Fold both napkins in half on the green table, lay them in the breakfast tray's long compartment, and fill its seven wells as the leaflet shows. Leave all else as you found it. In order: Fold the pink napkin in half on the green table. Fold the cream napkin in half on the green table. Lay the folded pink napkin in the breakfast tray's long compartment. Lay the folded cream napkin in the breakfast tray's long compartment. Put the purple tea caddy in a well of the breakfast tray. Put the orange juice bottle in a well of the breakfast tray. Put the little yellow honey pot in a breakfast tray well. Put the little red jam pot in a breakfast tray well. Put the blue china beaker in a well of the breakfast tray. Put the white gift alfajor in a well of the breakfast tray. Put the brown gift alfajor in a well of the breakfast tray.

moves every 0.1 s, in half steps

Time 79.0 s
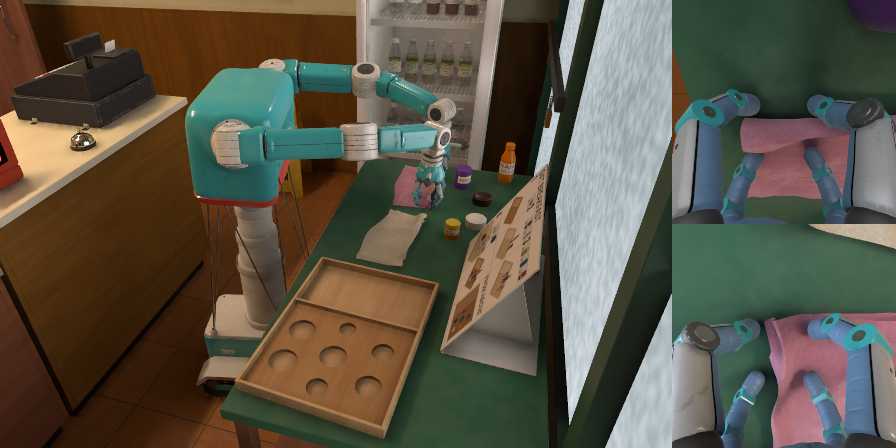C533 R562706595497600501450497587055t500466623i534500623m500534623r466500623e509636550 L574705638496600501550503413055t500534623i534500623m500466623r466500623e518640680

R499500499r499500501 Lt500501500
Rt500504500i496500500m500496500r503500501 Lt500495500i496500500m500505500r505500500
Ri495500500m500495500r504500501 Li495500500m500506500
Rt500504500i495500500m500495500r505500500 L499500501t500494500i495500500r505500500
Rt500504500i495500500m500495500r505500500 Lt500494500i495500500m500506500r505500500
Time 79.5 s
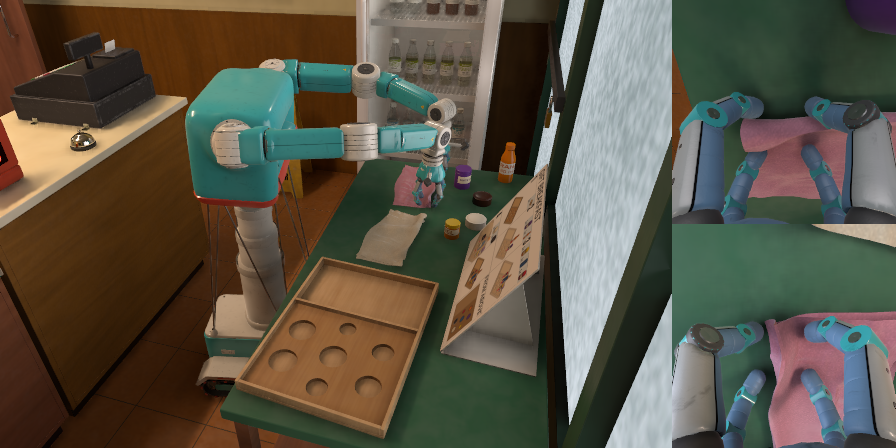C533 R563706595497600501450497587047t500470623i530500623m500530623r467500623e509636550 L574705638497600501550503413047t500531624i530500623m500470623r470500623e518640680

Rt500504500i495500500m500495500r506500500 Lt500494500i495500500m500506500r505500500
Rt500504500i495500500m500495500 Lt500493499i495500500m500506500r505500500
R496502498500500503500t500504500i495500500m500495500 Lt500493499i495500500m500506500r505500500
Rt500504500i495500500m500495500r507500499 Lt500493500i495500500m500506500r505500500
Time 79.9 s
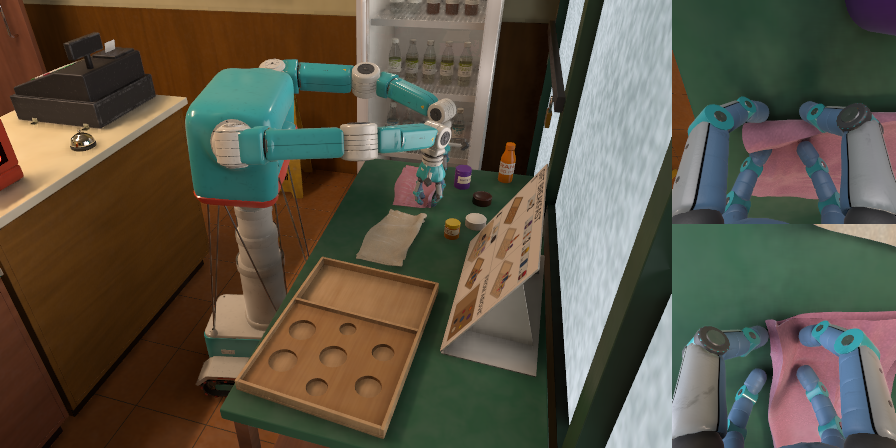C533 R563706595497600501450497587037t500474623i525500623m500525623r469500624e509636550 L574705638497600501550503413035t500525623i525500623m500476624r475500623e518640680

Rt500504500i495500500m500495500 Lt500494500i495500500m500506500r505500500
Rt500504500i495500500m500494500 Lt500494500i495500500m500506500r506500500
Rt500504501i495500500m500494500r506500500 Lt500493499i495500500m500506499r506500500
Rt500504501i495500500m500494500 Lt500493499i495500500m500507499r506500500
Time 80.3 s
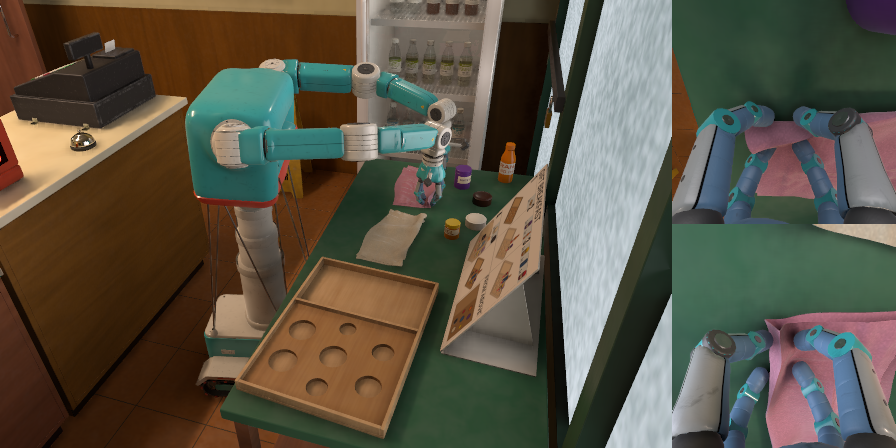C533 R563706595496600501450497587026t500479623i520500623m500519624r472500623e509636550 L574705638496600501550503413022t500518624i519500623m500483624r482500624e518640680

Rt500505500i494500500m500494500r506500500 Lt500494500i494500500r506500500
Rt500506500i494500500m500494500r507500500 Lt500495500i494500500m500505500r506500500
Rt500506499i494500499m500494499r507500499 Lt500495500i494500500m500505500r506500500
Rt500506500i494500500m500494500r508500499 Lt500494499i494500499m500505500r507500499
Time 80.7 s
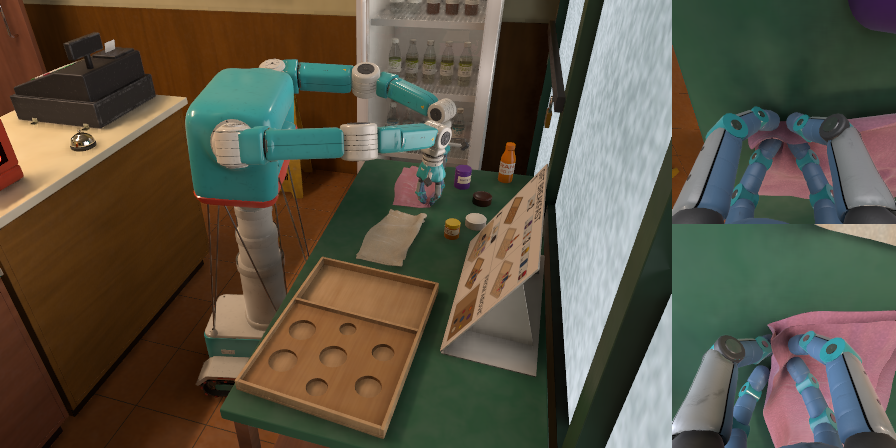C533 R563706595497600502450497587015t500485624i514500624m500513624r473500624e509636551 L574705638496600501550503413011t500512624i514500624m500488623r487500624e518640680

Rt500505500i494500500m500494500r508500499 Lt500494499i494500499m500506499r507500499
Rt500505500i494500500m500496500r506500500 Lt500494499i493500499m500506499r507500499
Rt500506500i496500499m500499499r506500500 Lt500498499m500506499r502500499
Rt500507499i497500498r506500499 Lt500499499i496500499m500507500
